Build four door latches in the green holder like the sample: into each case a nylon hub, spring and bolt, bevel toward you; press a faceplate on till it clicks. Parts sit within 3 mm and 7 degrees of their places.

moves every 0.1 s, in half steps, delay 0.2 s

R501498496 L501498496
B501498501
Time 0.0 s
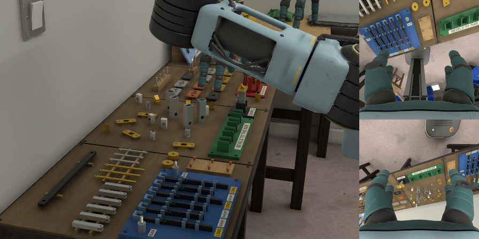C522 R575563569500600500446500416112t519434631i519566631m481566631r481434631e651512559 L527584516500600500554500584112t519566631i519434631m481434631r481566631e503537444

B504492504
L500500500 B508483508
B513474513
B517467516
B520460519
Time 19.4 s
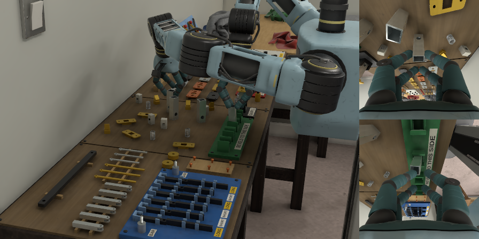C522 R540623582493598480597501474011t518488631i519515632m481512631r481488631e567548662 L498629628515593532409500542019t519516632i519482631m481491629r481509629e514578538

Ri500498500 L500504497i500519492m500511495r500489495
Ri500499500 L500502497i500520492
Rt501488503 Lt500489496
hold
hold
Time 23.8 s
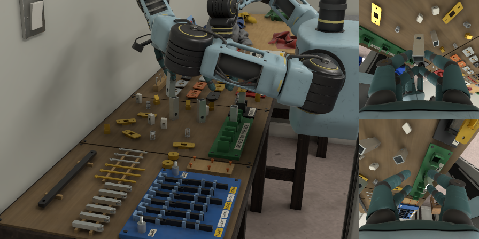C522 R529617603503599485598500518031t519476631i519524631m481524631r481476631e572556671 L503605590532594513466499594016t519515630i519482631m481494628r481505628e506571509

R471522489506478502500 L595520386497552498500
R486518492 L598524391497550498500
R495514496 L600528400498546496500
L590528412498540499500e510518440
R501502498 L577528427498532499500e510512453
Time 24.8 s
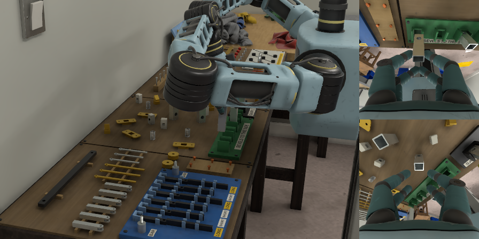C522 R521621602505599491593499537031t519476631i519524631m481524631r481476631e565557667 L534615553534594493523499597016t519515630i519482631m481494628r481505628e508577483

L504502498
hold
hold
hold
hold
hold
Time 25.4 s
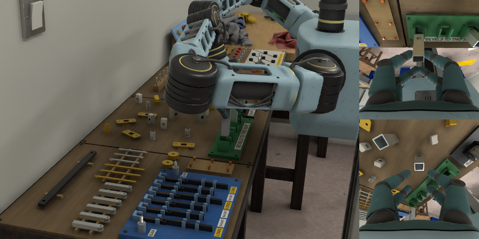C522 R521621602505599491593499537031t519476631i519524631m481524631r481476631e565557667 L536616552535593492525499597016t519515630i519482631m481494628r481505628e508578482

hold
R502498501 L503498500
hold
hold
R503500500
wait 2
R503516500 L502508501497502500500
R502532501 L500518503494506501500
R502542501 L500522503
R502542501t500505500i500494500m500494500r500505500 L500520503
R503534500i500490500m500490500r500510500 L500520500
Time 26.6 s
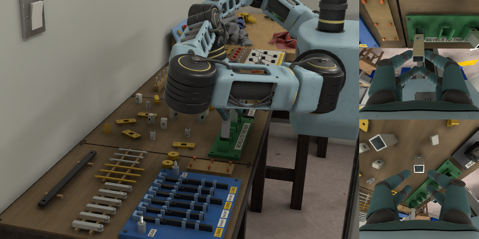C522 R521625602505599491593499537031t519476631i519524631m481524631r481476631e565558667 L536618552535593489527501596016t519515630i519482631m481494628r481505628e508578483

R504524498t500505500i500495500m500495500 L501524498
Rt500505500i500495500m500495500r500504500 L501526498
R501506498t500505500i500500501m500497500r500503500 L503526500
Rt500503499i500495499m500495499r500503499 L503522500
Rt500506497i500487495m500489496r500510496 L503518500
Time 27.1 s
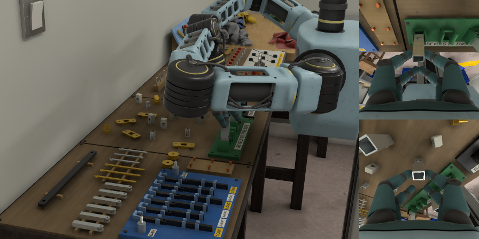C522 R521631602505599491593499537019t519482631i519518631m481516631r481484631e563561667 L536624552535593488528502596016t519515630i519482631m481494628r481505628e507581484

Rt500509496i500480491m500484493r500516493 L501514498
Rt500510496 L501510498
Rt500512496i500481492m500490495r500510496
hold
hold
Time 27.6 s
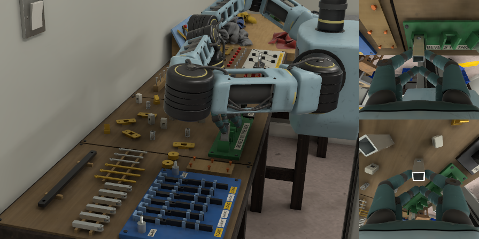C522 R521631602505599491593499537017t519483631i519516631m481506627r481494627e563561667 L536627552535593488528502596016t519515630i519482631m481494628r481505628e507583483

R510488500500494500500 Lt500492497i500515495m500507497r500493497
R518478499500484500500 Lt500497499i500505498m500502499r500498499
R534466498499470502500e520486507 Lt500501500i500499500m500499500r500501500
R551456498499456502500 L503498500t500503500i500497500m500497500r500503500
R568450499500440500500 L503484500t500505500i500495500m500495500r500505500
R580446500501428498500 L503466500t500508500i500493500m500488502r500512502
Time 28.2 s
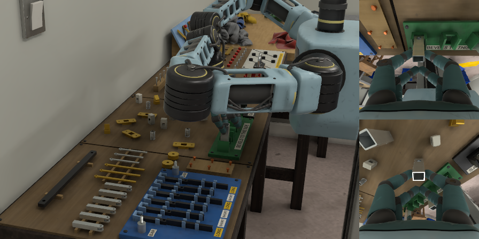C522 R523628602505599491589500545016t519483631i519516631m481506627r481494627e565560668 L535627552535593488528502596018t519516631i519481631m481493628r481506628e507583483

R587450500501420498500 L502438501t500505500i500495500m500488502r500513502
R589456501501420498500 L498424506500496500500t500502500i500500499m500490502r500511502
R579468501500426500500 L480432540500480503500i500502499m500494501
R566480502500438500500e520498510 L461454579502462504500i500502500
R548496503501454498500e512500507 L447476608502448507500m500498501r500502501
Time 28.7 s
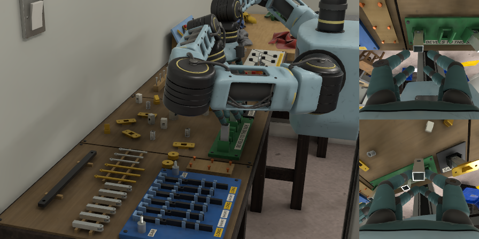C522 R540618602508599494557500582016t519483631i519516631m481506627r481494627e572558672 L535618553534593489527502596032t519523631i519475631m481481630r481519630e507579484

R533506502500468497500e506502505 L439490619501442508500
R520512500500482497500 L436500622503440510500
R511510498 L436504622503440510500
L436508622502440511500
L434510623502440511500
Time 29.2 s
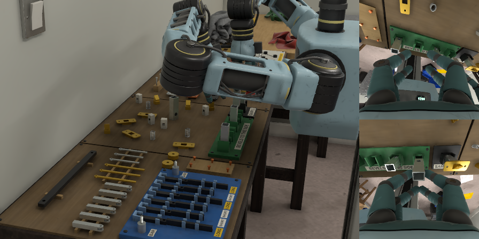C522 R549617603510599498526500597016t519483631i519516631m481506627r481494627e575558674 L523613576532595502489502599029t519522631i519477631m481478631r481522631e505573502

L434514623500440510500
L433518620500442510500
L441522606498448509500
L453524587498456509500
L465524561500468507500
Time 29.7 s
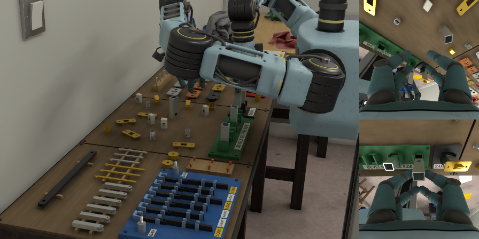C522 R550618603510599498526500597016t519483631i519516631m481506627r481494627e575558674 L509615603523597512449501586029t519522631i519477631m481478631r481522631e509572523

L477522540501478506500
L486520522
L494514508500494503500
L499508502
L501502498502498501500
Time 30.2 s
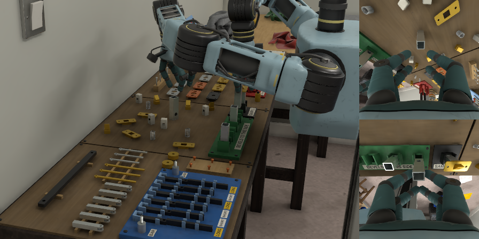C522 R550618603510599497526500597016t519483631i519516631m481506627r481494627e575558674 L502620614517597515433501574029t519522631i519477631m481478631r481522631e512573532

L501500498
hold
hold
hold
hold
L501498496
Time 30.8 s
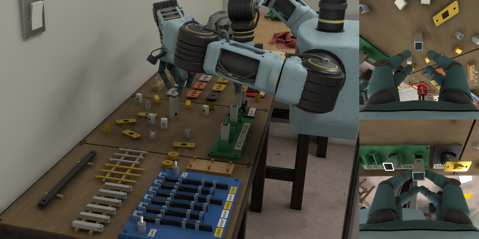C522 R550618603510599497526500597016t519483631i519516631m481506627r481494627e575558674 L502621614517597515432500574029t519522631i519477631m481478631r481522631e512573532

R501498496
hold
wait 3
R502508497500498500500 L502516497
R502518497 L504532495
R502522497 L504542495
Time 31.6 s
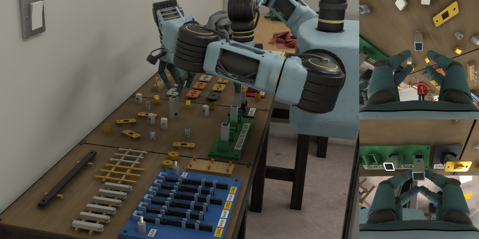C522 R550618603510599497526500597016t519483631i519516631m481506627r481494627e575558674 L502621614517597515432500574029t519522631i519477631m481478631r481522631e512573531

R501520498 L502542497t500495501i500506500m500506500r500495500
R502520497 L502534497t500490501i500510500
R502524497 L502524497t500493500i500505500r500495500
R502526497 L501514498t500494500i500505500m500506500r500495500
R501524498 Lt500499500i500500499r500495500
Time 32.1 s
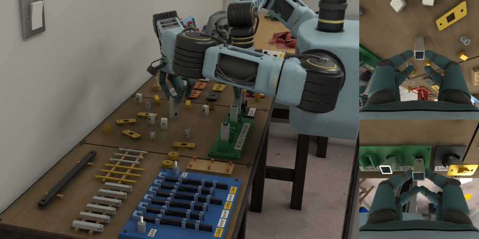C522 R550622602511599497525500597016t519483631i519516631m481506627r481494627e573560674 L502629614517597515432500574018t519517632i519483631m481482631r481519631e511577531

R501522498 Lt500497499i500504499m500503499r500497499
R501520498 Lt500493497i500512496m500509496r500492497
R502514497 Lt500488495i500518493m500514493r500486494
R502510497 Lt500488495i500519492m500515493r500486493
Lt500487495i500520492r500489495
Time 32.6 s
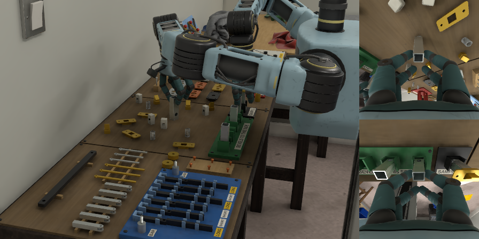C522 R550628602511599497525500597016t519483631i519516631m481506627r481494627e572562674 L502630614517597515432500574014t519514631i519484631m481492629r481510629e511578531

R501502498
hold
hold
Rt500505498i500490496m500496498r500504498 L508490489500496500500
Rt500501500i500501500m500500499r500501500 L518480479500492500500
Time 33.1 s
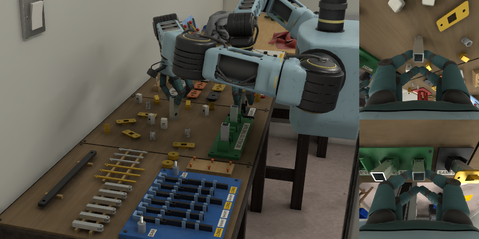C522 R550629602510599497525500597016t519483631i519516631m481506627r481494627e572563674 L502630614517597515432500574013t519513631i519484631m481495627r481507628e511578531

Rt500498500i500502500m500502500r500498500 L533470462500486500500e487470450
R502496497t500496500i500504500m500504500r500496500 L549462444500480500500e483464435
R502482497t500493500i500505500m500509501r500489501 L565458426500472500500
R498464499502498501500t500494500i500506500m500511502r500488502 L577454413500466500500
R488444506502494501500t500498500i500503500m500511503r500488503 L583454405498462499500
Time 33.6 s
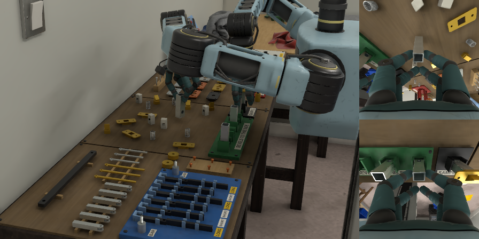C522 R550628602511599497525500597024t519479631i519520631m481510628r481490628e572562674 L509625606514597517424499565013t519513631i519484631m481495627r481507628e508572520

R471436516502486501500t500502500i500500501m500507502r500493502e514482501 L587458400498460499500
R440446537500472503500i500499500m500504502e510494503 L590462400500460497500
R410464558500460503500r500498501e500506503 L588468401500460497500
R387484571501452506500i500499500e490518503 L580478410500466497500
R378498576501448506500e481520498 L567490423497470498500
